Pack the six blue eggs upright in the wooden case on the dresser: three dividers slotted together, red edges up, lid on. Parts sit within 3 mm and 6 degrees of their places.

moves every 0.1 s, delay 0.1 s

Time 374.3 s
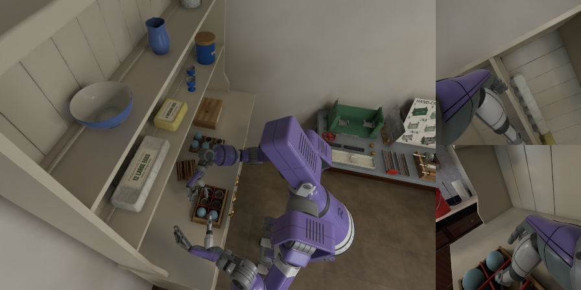C554 R478779378525562426405501469038t515510625i515582626m506543574r490540565e556779439 L483703317468489594594488531096t515512623i521394624m504394625r487393622e545775260

R491495556501516500500
R494495557501517500500
R500494558502518500500
R506494556502518500500
R512494555502518500500
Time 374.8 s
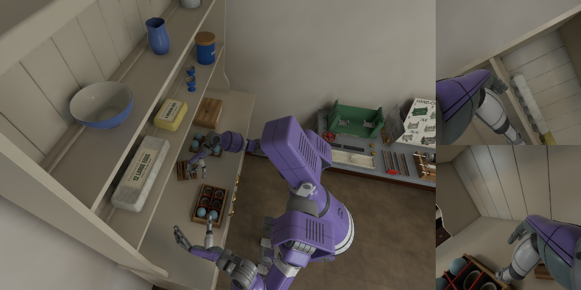C554 R476776407502564423400501498037t515511625i515582626m506543574r490540566e567777451 L483703317468489594594488531096t515512623i521394624m504394625r487393622e545775260

R518495555502518500500
R524495552501518499500
R530494550501518499500
R534494547501517500500
R536495545502516500500
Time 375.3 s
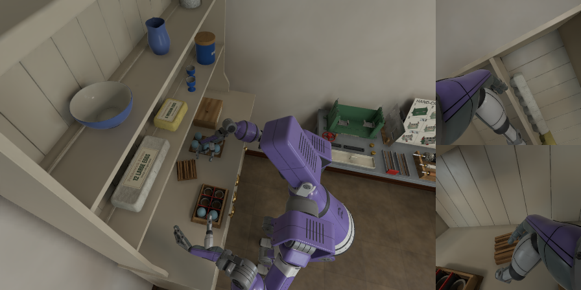C554 R488773434478566428405501530037t515511625i515582626m506543574r490540566e589775463 L483703317468489594594488531096t515512623i521394624m504394625r487393622e545776260

R535497542502517500500
R532498538502518499500
R527504537501516499500
R524512540501514499500
R518517536500511500500
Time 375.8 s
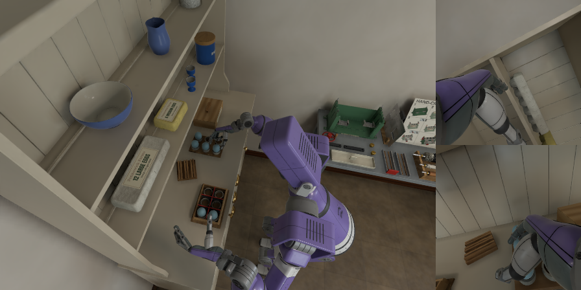C554 R502774455459568439417500556037t515511625i515582626m506543574r490540566e611773464 L483703316468489594594488531096t515512623i521394624m504394625r487393622e545776260

R511516526501508500500
R505511515501505500500
hold
hold
hold
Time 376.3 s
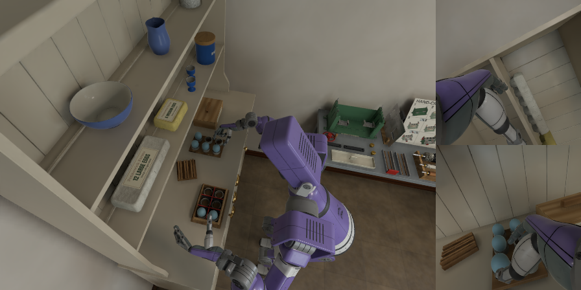C554 R505779463454568443422500563037t515511625i515582626m506543574r490540566e615775462 L483703317468489594594488531096t515512623i521394624m504394625r487393622e545775260

R496509495t500501500i500497500
R492517491t500503500i500496500
R491521489i500495500
R492518490t500503500i500495500
R495512493t500504500i500494500
R497506497i500494500
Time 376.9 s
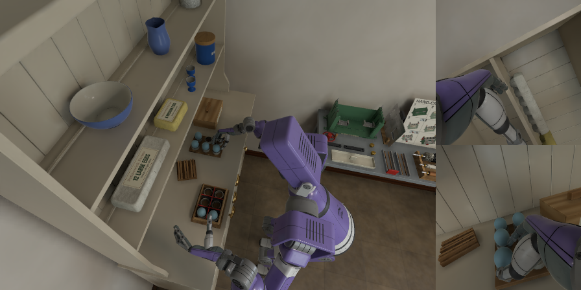C554 R502787458454568443422500563030t515514625i515576626m506543574r490540566e613779459 L483703317468489594594488531096t515512623i521394624m504394625r487393622e545775260

Rt500504500i500494500
Rt500505500i500499500
Rt500505500
Rt500504499i500494499
R500499500t500506499i501489498m500500497r500500497
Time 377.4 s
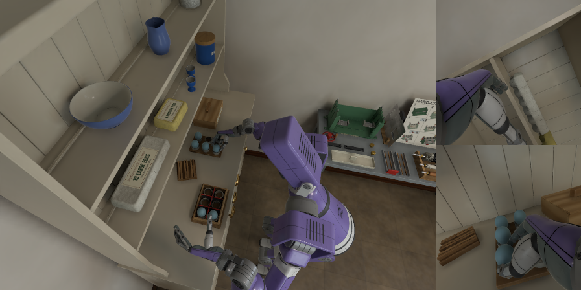C554 R501787458454568443422500563024t515519625i515573626m506543574r490540566e613779458 L483703316468489594594488531096t515512623i521394624m504394625r487393622e545775260

R500493500
R499484499t500507499i501489498m500500497r500500497
R498475496i501491498m500500497r500500497
R495473492500498499500t501509499m500500497
R489478484500493500500m500500497r500500497
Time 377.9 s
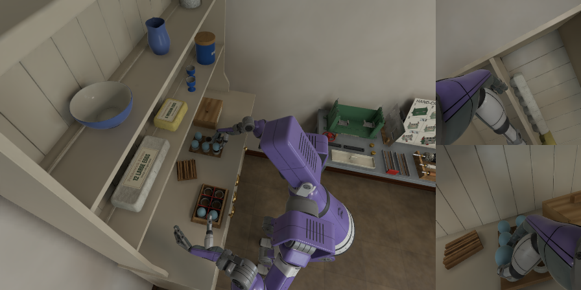C554 R500779456455569443422500562024t515518625i515570625m506544569r490541561e611776462 L483703317468489594594488531096t515512623i521394624m504394625r487393622e545775260

R483486476499488500500e475495507
R476494466500484500500m500500497r500501498e467499503
R472497459500482500500
R471498454500481500500
R475498453500481500500m500501499r500501499
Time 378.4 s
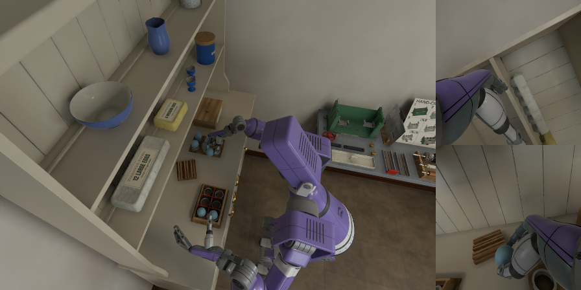C554 R489775438472569433408501539024t515518625i515570625m506544565r490541558e594775463 L483703317468489594594488531096t515512623i521394624m504394625r487393622e545775260

R481498451500481500500
R487499451500482501500
R495499453499482501500
R501498453499481500500
R508498454500481500500
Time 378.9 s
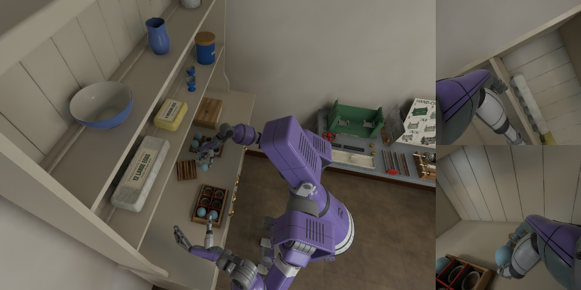C554 R485774413496568427400500506025t515518625i515570625m506545565r490542558e577776458 L483703317468489594594488531096t515512623i521394624m504394625r487393622e545775260

R514499453500482500500
R519499451500481500500
R521498450500481500500
R521498450500481500500
R521499451500481500500
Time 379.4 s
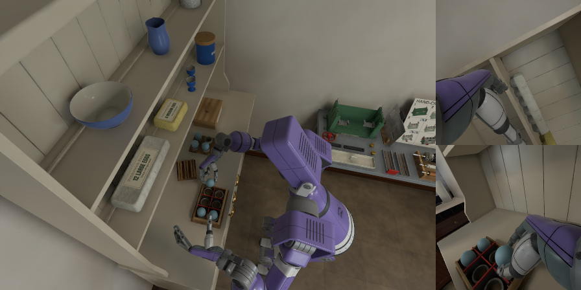C554 R495774388520569430404500473025t515518625i515570625m506545565r490542558e570778452 L483703317468489594594488531096t515512623i521394624m504394625r487393622e545775260

R516502458499484500500
R511505466499486500500
R506508474500489500500
R502509482500493500500
R500506490
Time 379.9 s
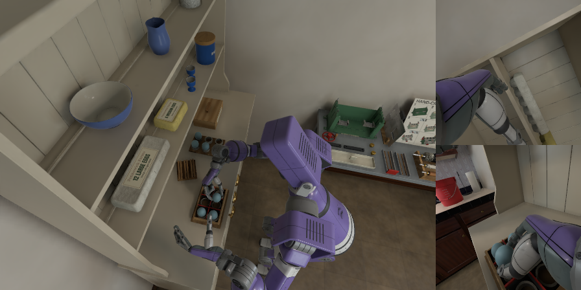C554 R501777372535569436412500452025t515518625i515570625m506545565r490542558e563780445 L483703317468489594594488531096t515512623i521394624m504394625r487393622e545775260

R500502497500499500500t502509499i500493499
hold
hold
R499508500
R498516500
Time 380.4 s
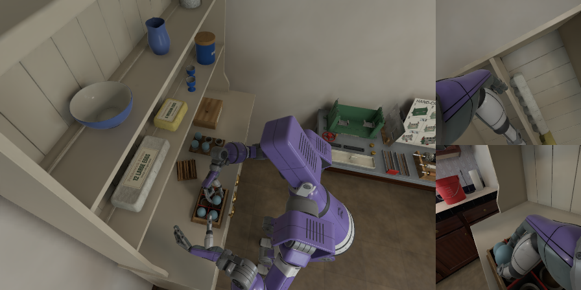C554 R500778371535569437413500451025t516518625i514571626m506545565r490542558e563780444 L483703316468489594594488531096t515512623i521394624m504394625r487393622e545775260

R498522499
R499524500
R500521500
R500514500
R500507500
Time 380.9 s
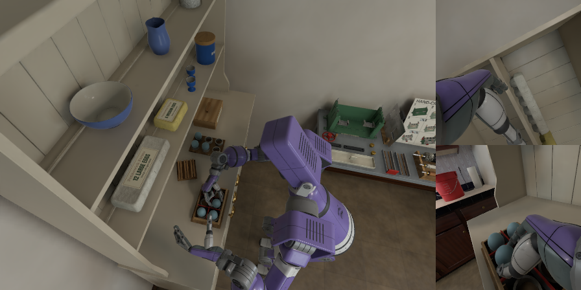C554 R500788371536568436413500451025t516518625i514571626m506545565r490542558e567784443 L483703317468489594594488531096t515512623i521394624m504394625r487393622e545775260

hold
Rt499508498i501492498
hold
Rt500506499i501494499
Rt500502500i500498500
